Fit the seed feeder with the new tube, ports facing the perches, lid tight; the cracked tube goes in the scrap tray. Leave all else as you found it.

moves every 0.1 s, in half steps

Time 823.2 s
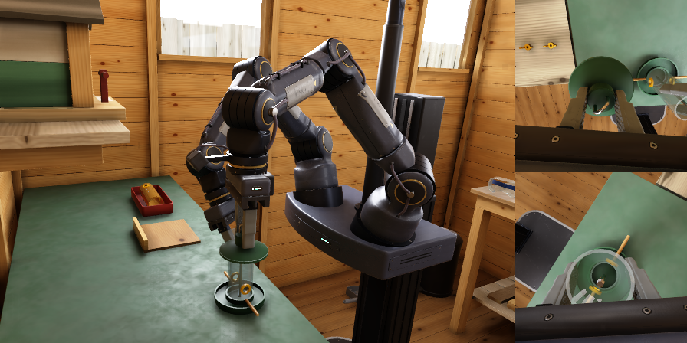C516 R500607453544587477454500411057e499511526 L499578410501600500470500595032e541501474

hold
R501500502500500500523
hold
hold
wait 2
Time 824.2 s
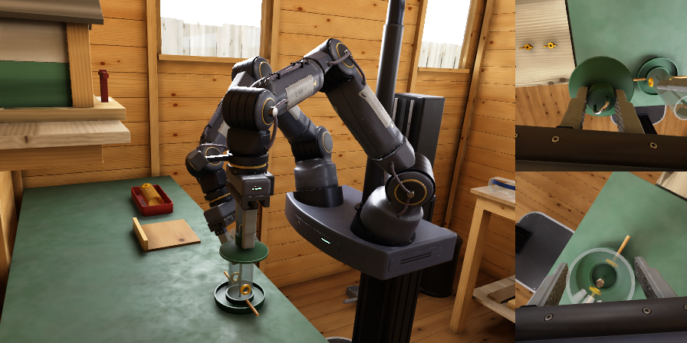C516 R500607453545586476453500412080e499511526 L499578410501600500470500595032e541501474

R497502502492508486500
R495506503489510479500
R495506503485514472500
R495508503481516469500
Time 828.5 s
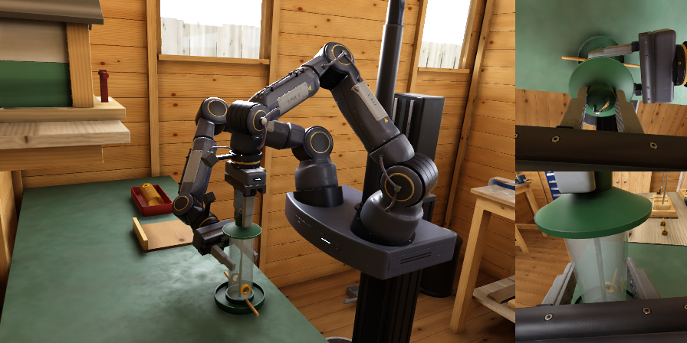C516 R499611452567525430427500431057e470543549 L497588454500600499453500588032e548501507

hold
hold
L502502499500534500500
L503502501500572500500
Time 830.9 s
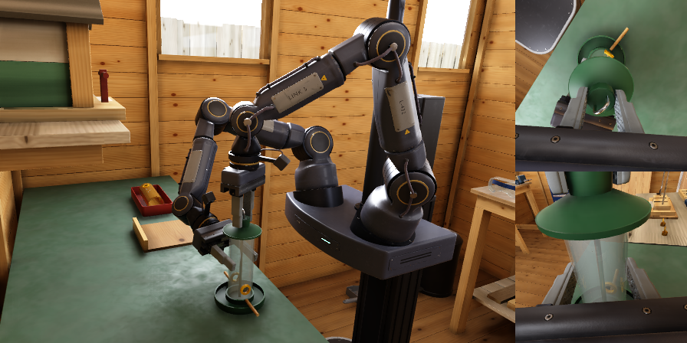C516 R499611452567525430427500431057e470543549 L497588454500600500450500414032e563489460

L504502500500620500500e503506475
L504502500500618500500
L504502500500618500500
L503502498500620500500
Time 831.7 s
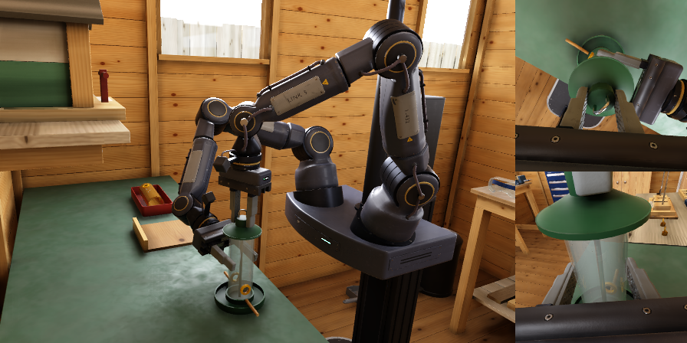C516 R499611452567525430427500431057e470543549 L497588454500600500426500567032e565492449

L502502499498608501500
L502502499500594500500e500506486
L502502499500558500500
L502502499500524500500
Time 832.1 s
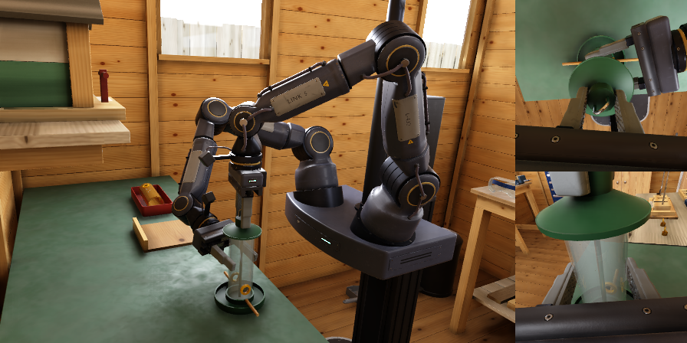C516 R499611452567525430427500431057e470543549 L497588454500600500471500596032e566493446

hold
hold
L502502499500500500511
hold
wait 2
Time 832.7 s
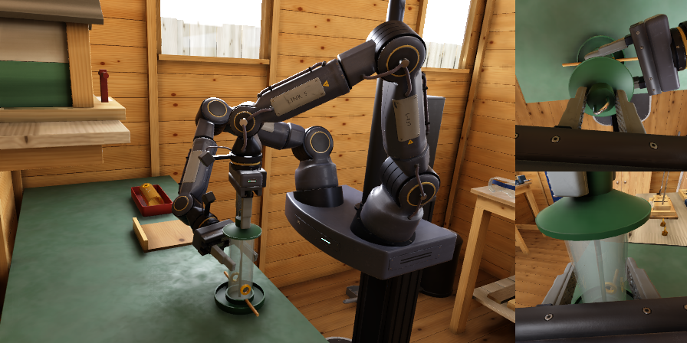C516 R499611452567525430427500431057e470543549 L497589454500600500472500596041e566493445

hold
hold
L501498502500494500500
L501498502500466500500
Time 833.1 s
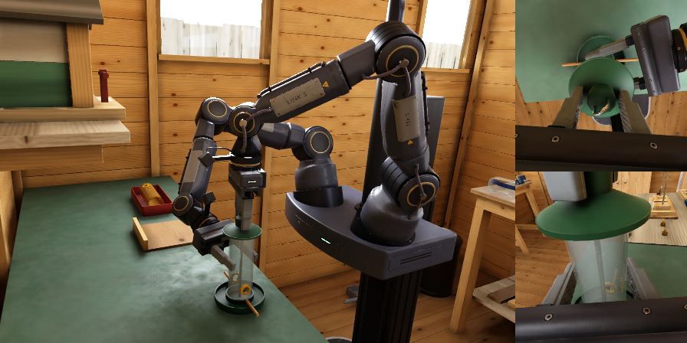C516 R499611452567525430427500431057e470543549 L497589454500600500471500596043e566493445

L503498501500436500500
L503500501500410500500
L503498501500396500500
L503498501500388500500
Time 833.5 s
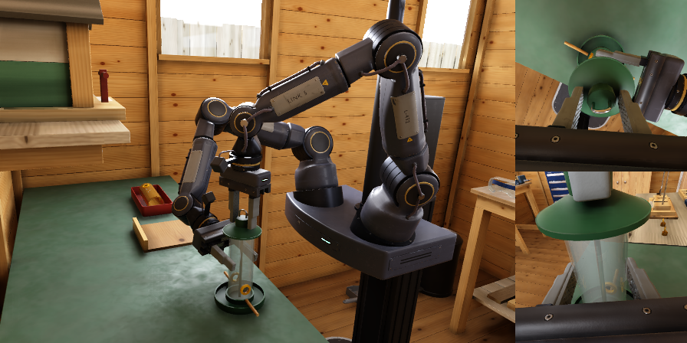C516 R499611452567525430427500431057e470543549 L497589454500600500424500565043e565492449

L502498499498386501500
L501500502498388501500
L501500502500388500500
L503498501500390500500e491494531
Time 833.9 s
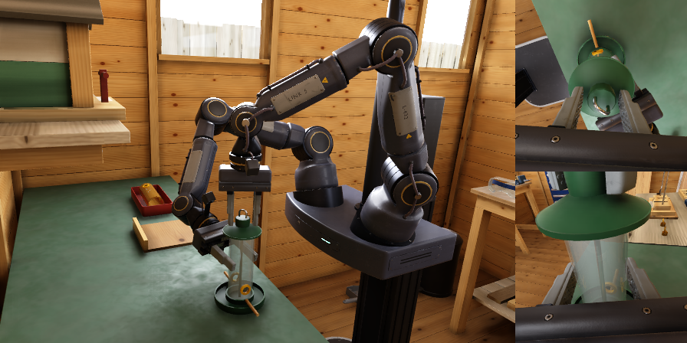C516 R499611452567525430427500431057e470543549 L497589454500600500402500482043e565490454

L502498499500388500500
L501498502500386500500
L503500501500386500500
L503498501500388500500
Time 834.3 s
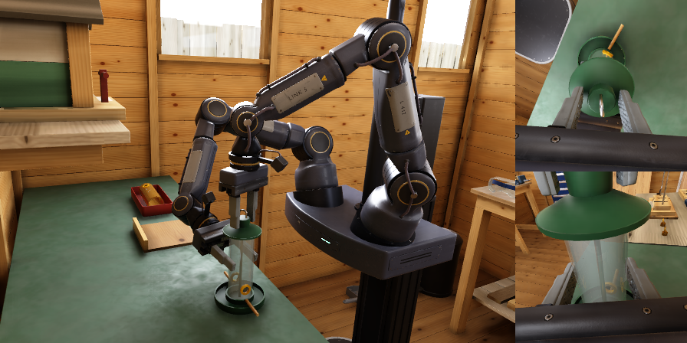C516 R499611452567525430427500431057e470543549 L497589454501600500444500417043e564489460

L502498499500388500500
L500498500500386500500
L501500502500386500500e488498538
L503498501500386500500
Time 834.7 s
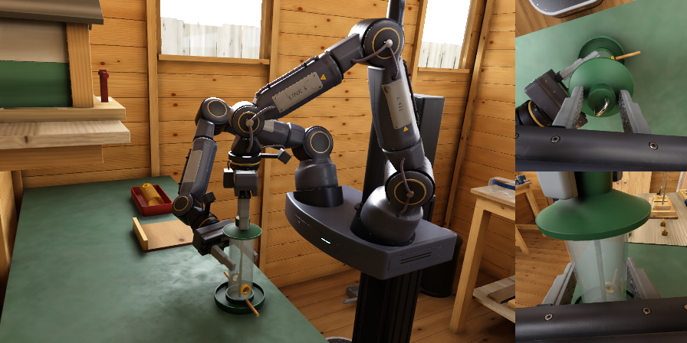C516 R499611452567525430427500431057e470543549 L497588455501600500521500402043e562488466

L503498501500390500500
L502498499500390500500
L500500500500388500500
L503500501500388500500
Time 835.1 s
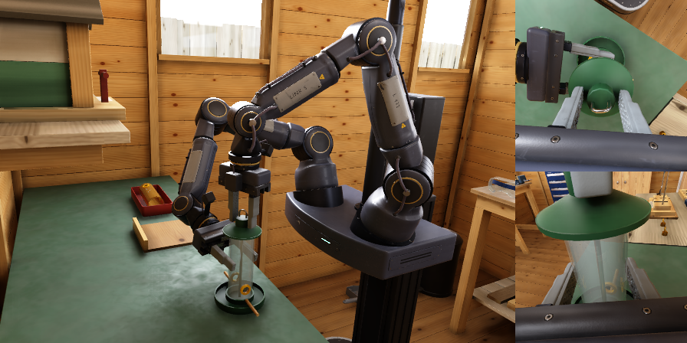C516 R499611452567525430427500431057e470543549 L497588454501600501584500445043e560488473

L503498501500386500500e487504548
L503498501500386500500
L500498500500388500500
L502500499500388500500
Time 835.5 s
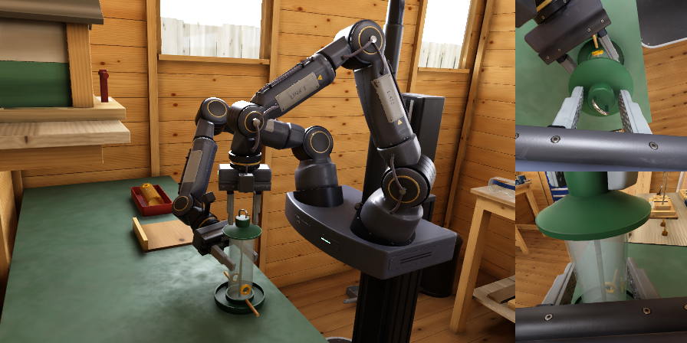C516 R499611452567525430427500431057e470543549 L497588454500600501599500513043e558489483

L503500501500388500500
L503500501500390500500
L502498499500388500500
L502498499500388500500e478524556
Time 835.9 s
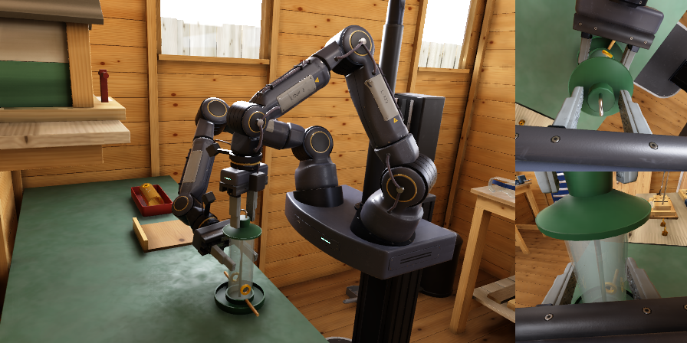C516 R499611452567525430427500431057e470543549 L497588454500600501552500585043e555492492

L503498501500390500500
L503500501500400500500
L502500499500414500500
L503500501500448500500
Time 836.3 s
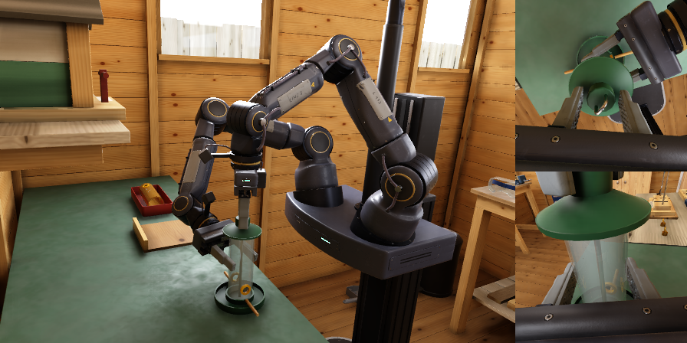C516 R499611452567525430427500431057e470543549 L497588454499600500488500599043e551497502

hold
hold
L502498499500500500460
L502498499500500500460
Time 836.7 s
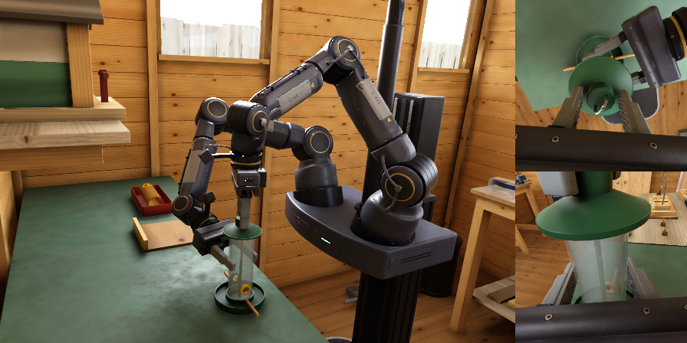C516 R499611452567525430427500431057e470543549 L497588454499600500484500599042e551498503

L502498499500500500460
L502500499500500500465
L503500501500506500500
L503500501500536500500
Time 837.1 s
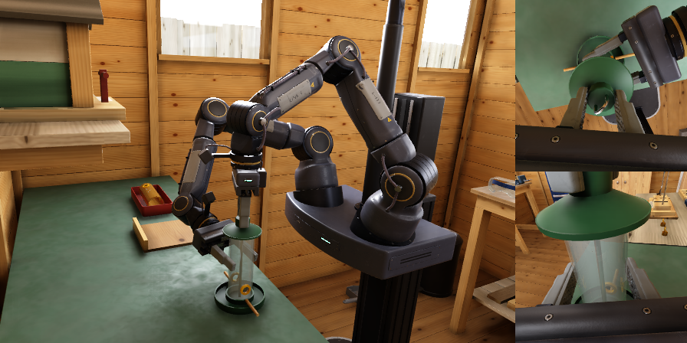C516 R499611452567525430427500431057e470543549 L497588454499600500488500599032e551498503

L503500501500568500500
L503500501500596500500
L503500501500612500500
L503500501500616500500
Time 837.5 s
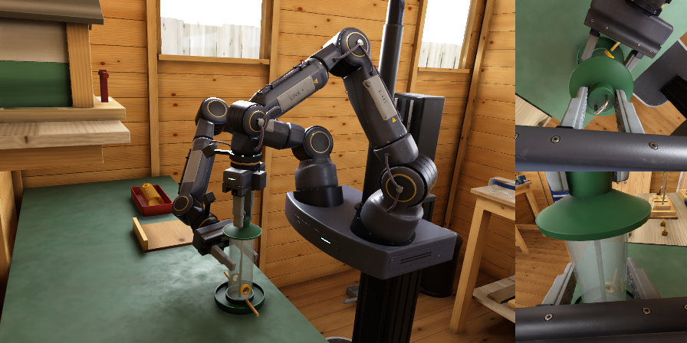C516 R499611452567525430427500431057e470543549 L497588454500600500554500584032e554493495

L501500502500618500500
L501500502500618500500
L501500502501620502500e515488453
L503500501501618502500
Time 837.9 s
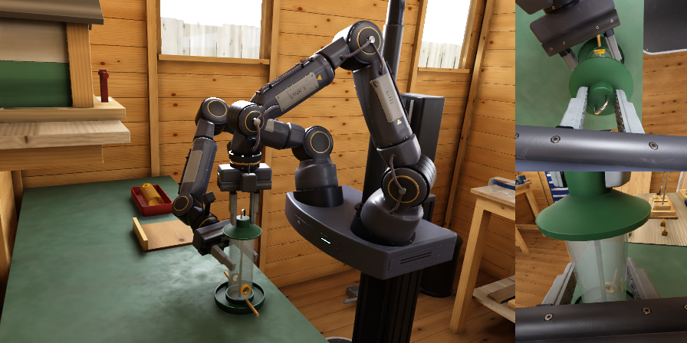C516 R499611452567525430427500431057e470543549 L497588454500600500599500516032e558490484

L504500502501618502500
L504500502500616500500
L504500502500618500500
L503500501502620499500
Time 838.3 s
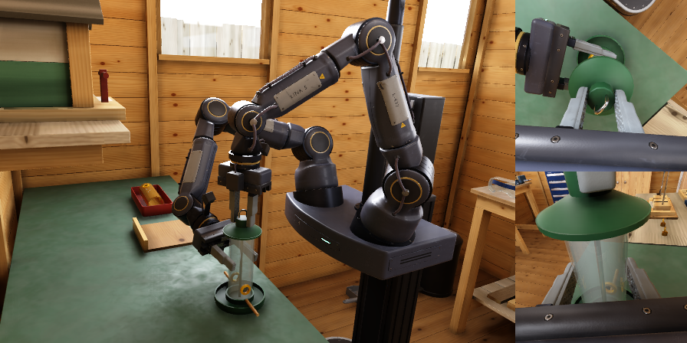C516 R499611452567525430427500431057e470543549 L497588454500600500584500446032e561488475

L504500502502616499500
L504500502502618499500
L504500502500618500500
L503500501500618500500e504502469
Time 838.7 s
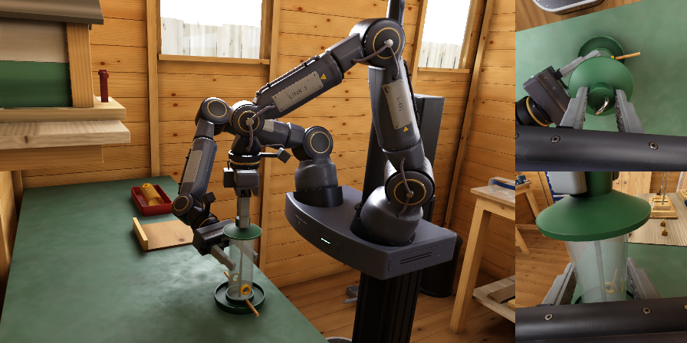C516 R499611452567525430427500431057e470543549 L497588454500600500506500400032e563488466

L503500501502616499500
L503500501500616500500
L504500500500618500500
L504500500500616500500
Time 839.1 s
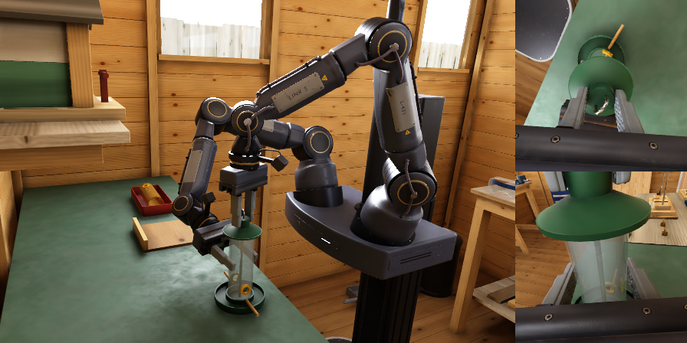C516 R499611452567525430427500431057e470543549 L497588454500600500430500428032e564489460

L503500501500618500500
L503500501499618498500
L503500501500620500500e500506477
L503500501500620500500
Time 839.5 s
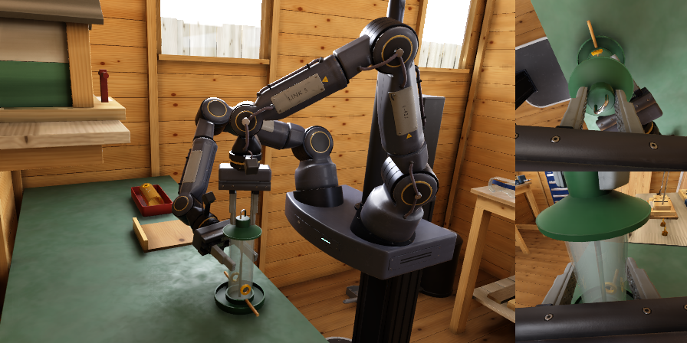C516 R499611452567525430427500431057e470543549 L497588454500600499400500503032e565490454

L503500501500620500500
L502500499500620500500
L502500499500618500500
L502500499500620500500
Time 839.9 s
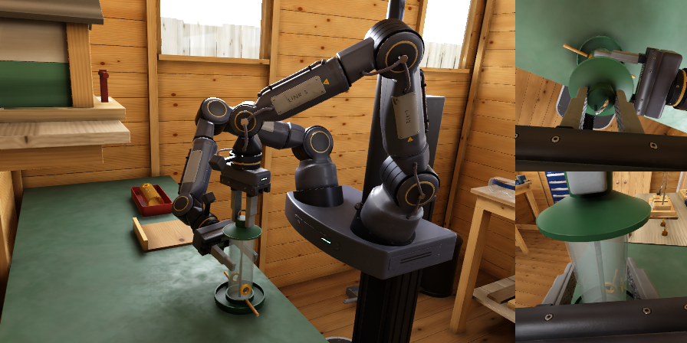C516 R499611452567524430427500431057e470543549 L497588454499600500428500570032e566491448

L503500501500614500500
L503500501500610500500
L503500501500592500500
L500500500500556500500
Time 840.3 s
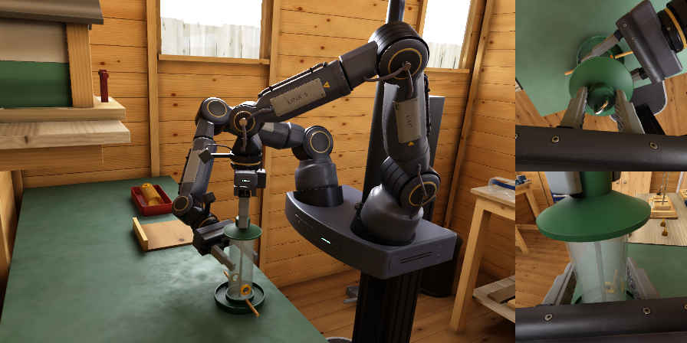C516 R499611452567524430427500431057e470543549 L497588454499600500501500600032e566494443

L501500502500522500500
hold
hold
L501500502500498500511
hold
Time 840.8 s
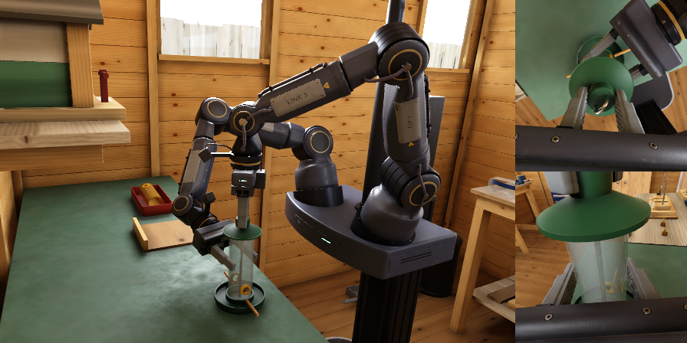C516 R499611452567524430427500431057e470543549 L497588454499600500505500600032e566494442

hold
hold
L502500499500494500500
L502500499500466500500
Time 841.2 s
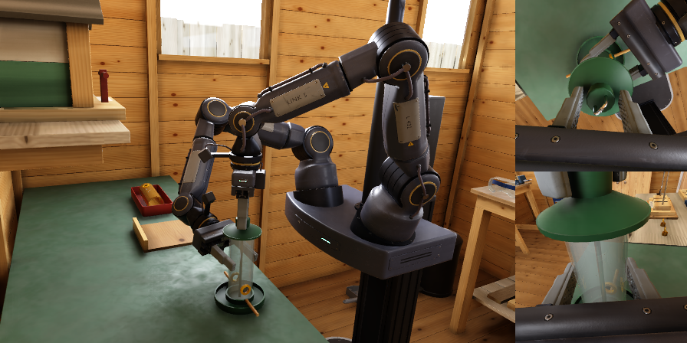C516 R499611452567524430427500431057e470543549 L497588454500600500503500600043e566494442

L503498501500432500500
L503498501500404500500
L502498499498390501500
L500500500500382500500
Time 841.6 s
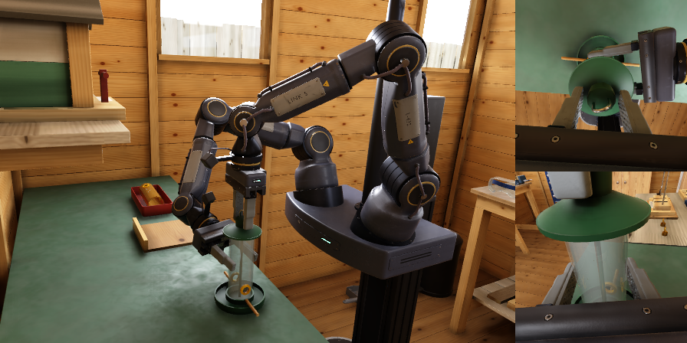C516 R499611452567524430427500431057e470543549 L497588454499600500446500584043e566492446

L501498502500382500500
L503500501500382500500
L503498501500382500500
L503500501500384500500
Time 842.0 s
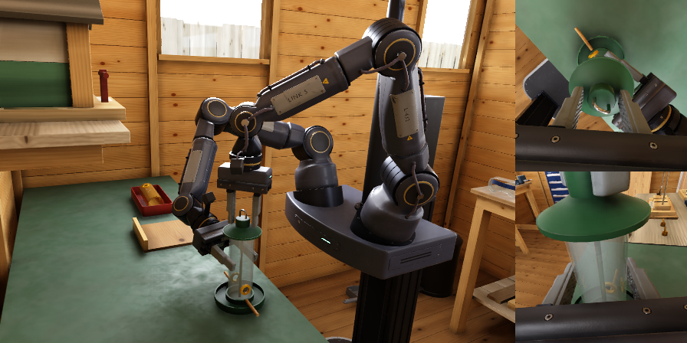C516 R499611452567524430427500431057e470543549 L497589454500600500401500516043e565491451

L501500502500384500500e492494533
L503500501500382500500
L502498499500384500500
L502498499500382500500
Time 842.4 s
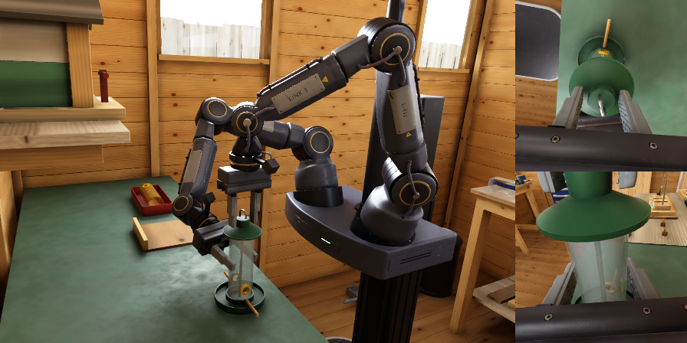C516 R499611452567524430427500431057e470543549 L497589454500600500421500439043e564489457

L501500502500380500500
L501500502500382500500
L503500501500382500500
L502498499500382500500e488498538
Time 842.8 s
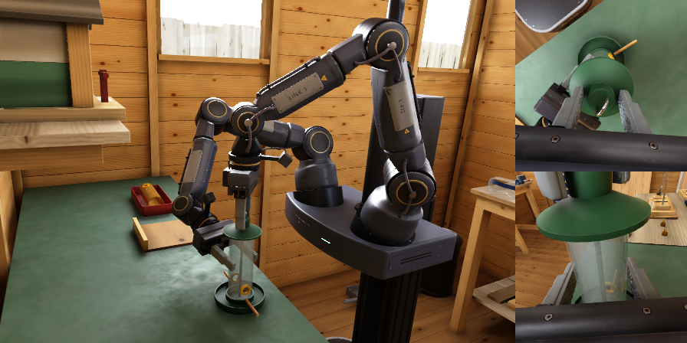C516 R499611452567524430427500431057e470543549 L497589454500600500492500400043e563488463

L503500501500382500500
L501500502500382500500
L503500501500382500500
L502498499500382500500
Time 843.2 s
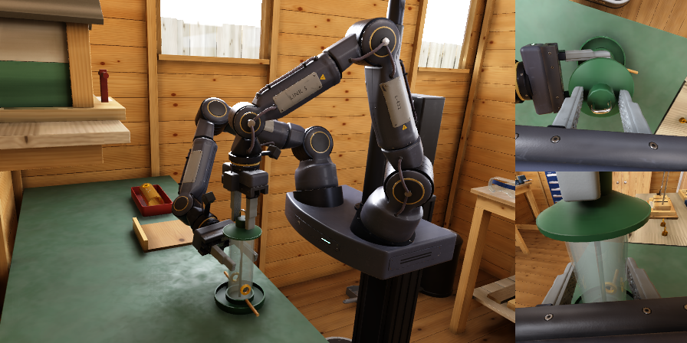C516 R499611452567524430427500431057e470543549 L497589454500600500569500427043e561488471

L503500501500382500500
L501500502500384500500e485504547
L503500501500382500500
L502498499500382500500
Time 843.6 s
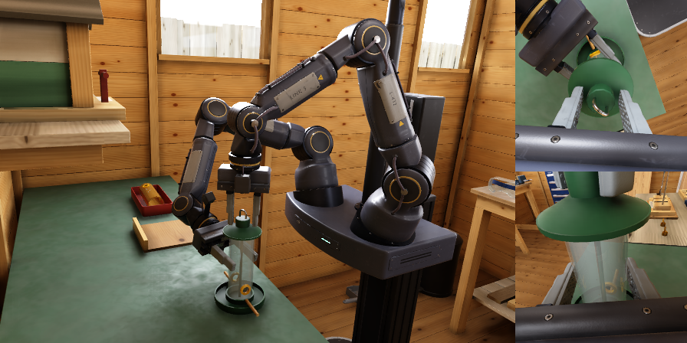C516 R499611452567524430427500431057e470543549 L497589455500600500600500492043e559489480

L502500499500382500500
L502500499500382500500
L503500501500384500500
L503498501498380501500e479522558
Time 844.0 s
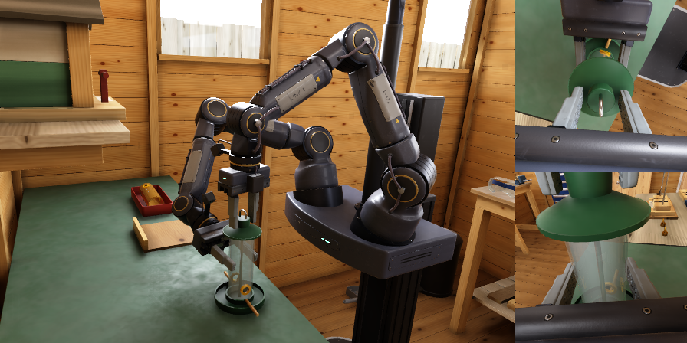C516 R499611452567524430427500431057e470543549 L497589454500600501566499575043e556491489

L503500501498384501500
L503500501500392500500
L502500499500408500500
L500498500500442500500
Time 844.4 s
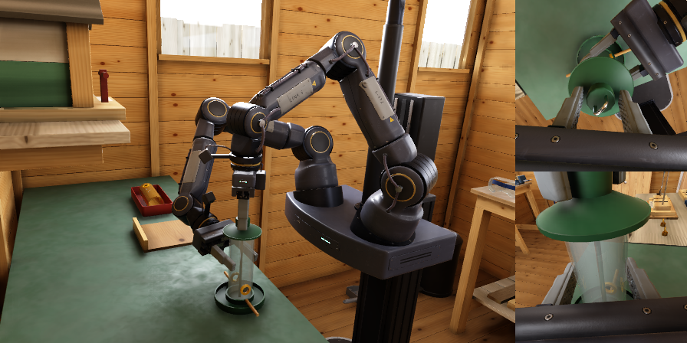C516 R499611452567524430427500431057e470543549 L497589454500600500496500600043e552496499

hold
hold
L503500498500500500460
L503500498500500500460
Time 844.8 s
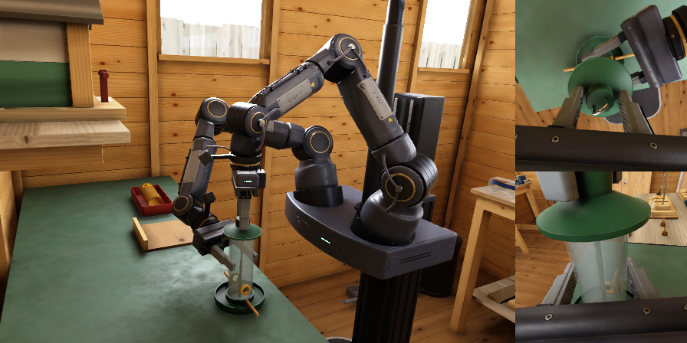C516 R499611452567524430427500431057e470543549 L497589455500600500486500599043e551497501

L502500499500500500460
hold
L503498501500500500490
L503498501500500500490
L503498501500506500490
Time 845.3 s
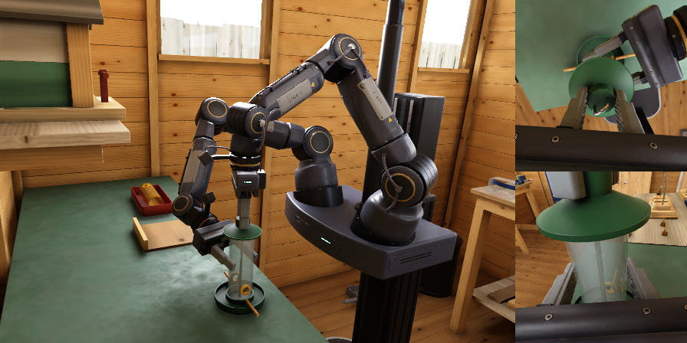C516 R499611452567524430427500431057e470543549 L497589454500600500486500599032e551497500

L503498501500536500500
L503498501500570500500
L503498501500596500500
L503498501500612500500
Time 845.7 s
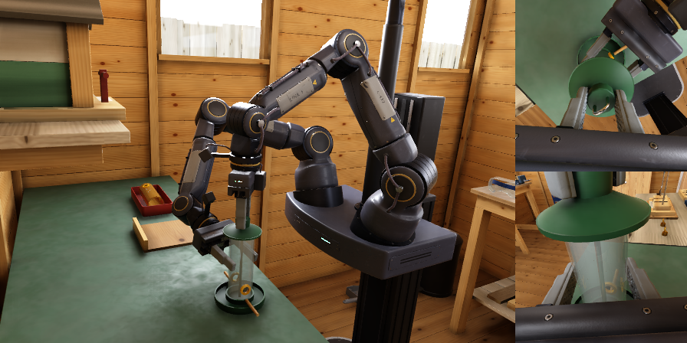C516 R499611452567525430427500431057e470543549 L497589454500600500528500596032e554494495

L503498501500616500500
L503498501501618502500e516484450
L501498502503616501500
L501498502502620499500
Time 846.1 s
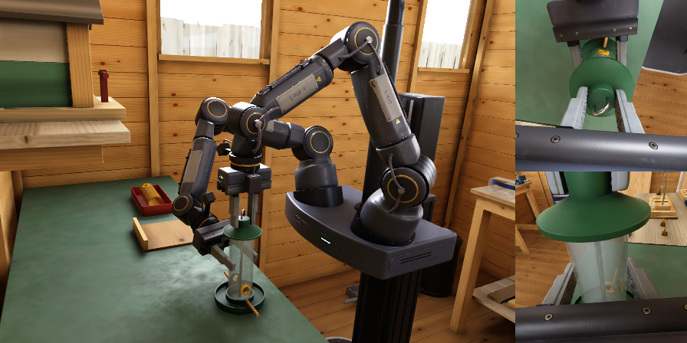C516 R499611452567525430427500431057e470543549 L497589454500600500584500554032e557490485

L503498501500618500500
L503498501502618499500
L503498501502616499500
L504498502502618499500
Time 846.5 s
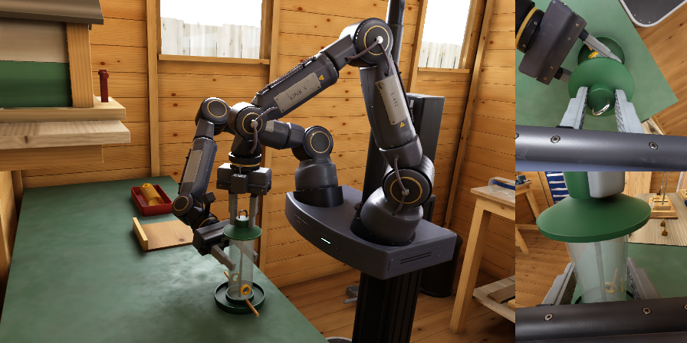C516 R499611452567525430427500431057e470543549 L497589454500600500593500464032e560488475

L503498501500618500500
L503498501500618500500
L503498501500618500500
L503498501500616500500e504504472
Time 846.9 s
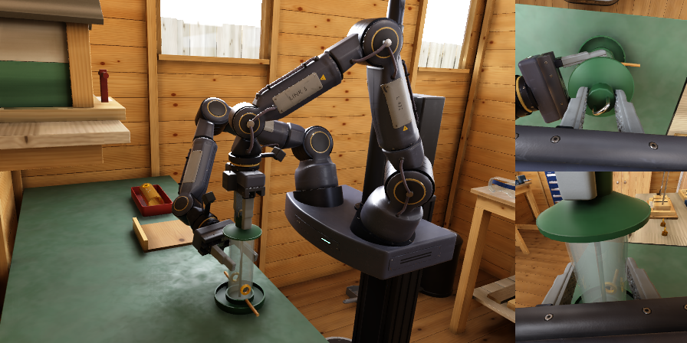C516 R499611452567524430427500431057e470543549 L497589454500600500535500406032e562488466

L503498501500618500500
L503498501500618500500
L503498501500618500500
L503498501500618500500
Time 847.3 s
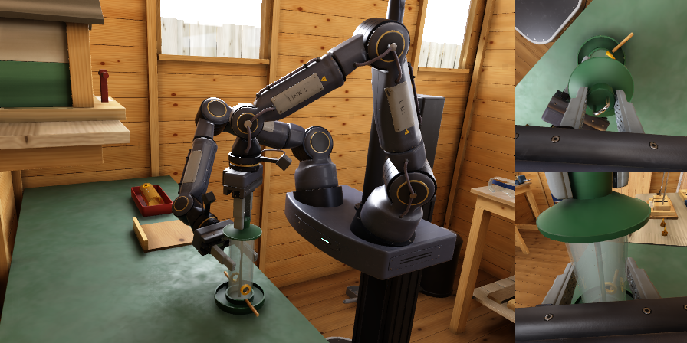C516 R499611452567524430427500431057e470543549 L497589454500600500464500407032e563489460

L503498501500618500500
L503498501500620500500
L503498501500616500500
L503498501500618500500
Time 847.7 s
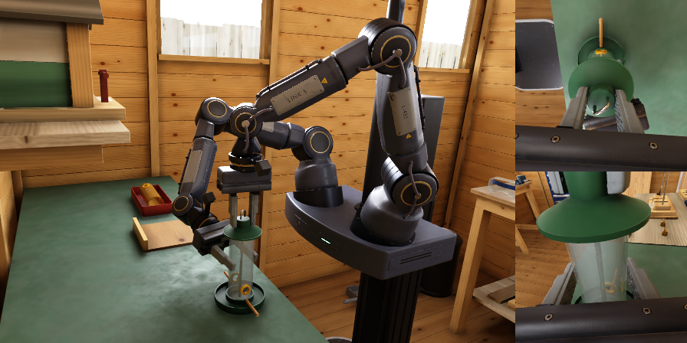C516 R499611452567524430427500431057e470543549 L497589454500600500403500474032e564490453

L503500501500616500500
L503500501500620500500e501506478
L503500501500620500500
L503500501500620500500
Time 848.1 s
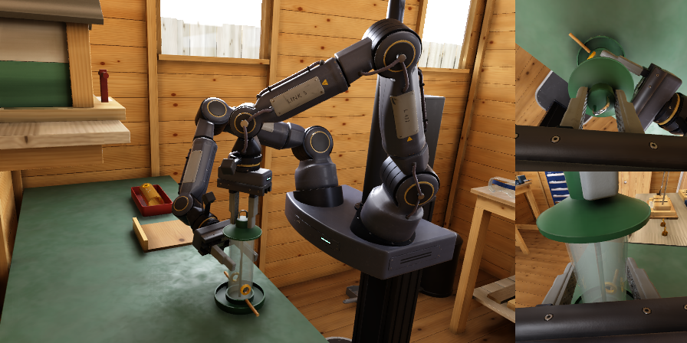C516 R499611452567524430427500431057e470543549 L497589454500600499416500554032e565492448

L503500501500620500500
L503500501500616500500
L503500501500606500500
L503500501500592500500
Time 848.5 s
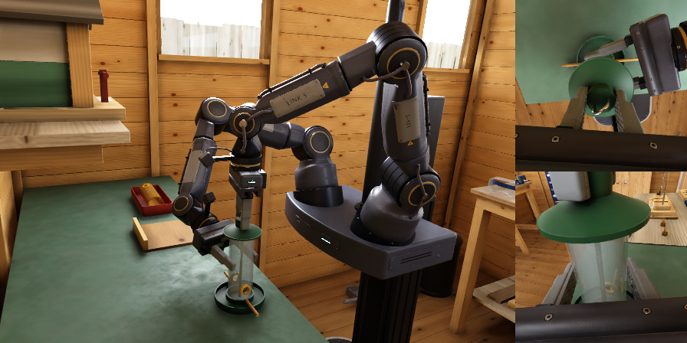C516 R499611452567524430427500431057e470543549 L497589454499600500481500598032e566494443

L501498502500556500500
L501498502500524500500
hold
hold
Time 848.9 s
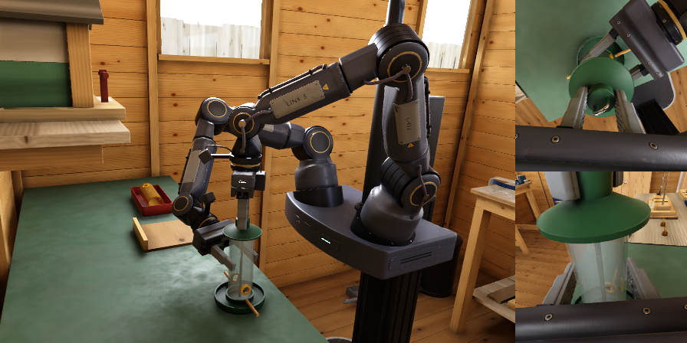C516 R499611452567524430427500431057e470543549 L497589454499600500506500600032e566495441

L501498502500500500511
hold
hold
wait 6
L502500499
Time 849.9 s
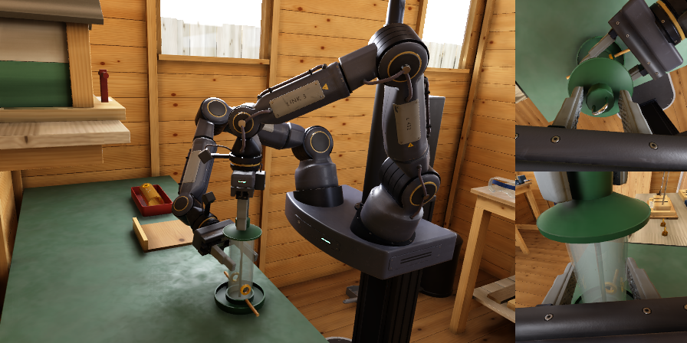C516 R499611452567524430427500431057e470543549 L497589455499600500506500600043e566495441

L502500499500494500500
L502500499500466500500
L503498501500432500500
L503498501500404500500
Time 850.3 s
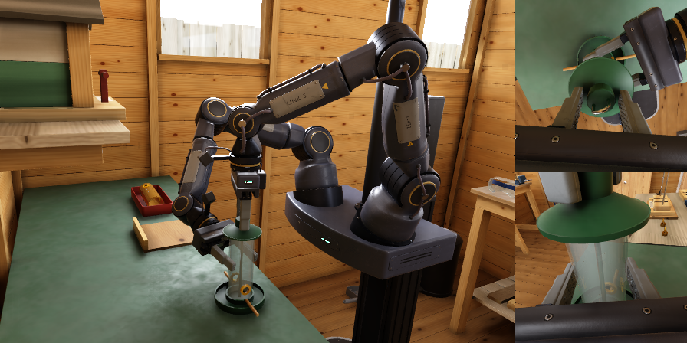C516 R499611452567524430427500431057e470543549 L497589454500600500475500597043e566494442

L503500501500390500500
L502500499500382500500
L503498501500380500500
L503498501500382500500
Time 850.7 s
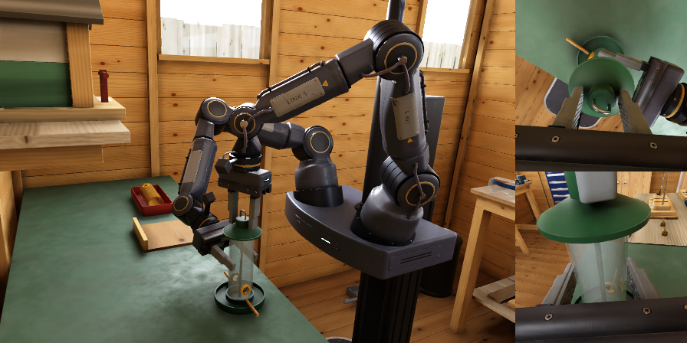C516 R499611452567524430427500431057e470543549 L497589454500600500412500548043e565492447

L501498502500384500500
L500498500500382500500
L500498500500380500500
L503500501500384500500e492492533
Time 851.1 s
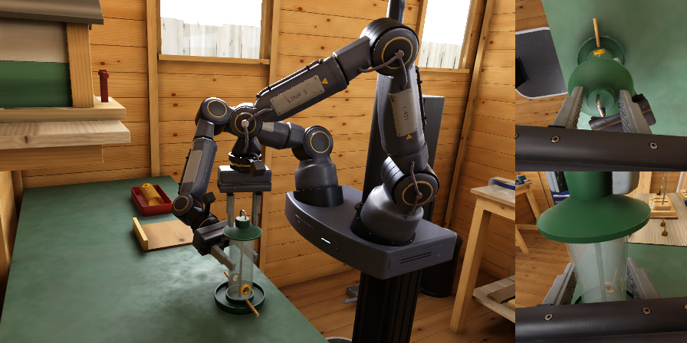C516 R499611452567524430427500431057e470543549 L497589454500600500405500467043e565490452

L503500501500382500500
L503498501499382498500
L503498501499384498500
L501498502500382500500
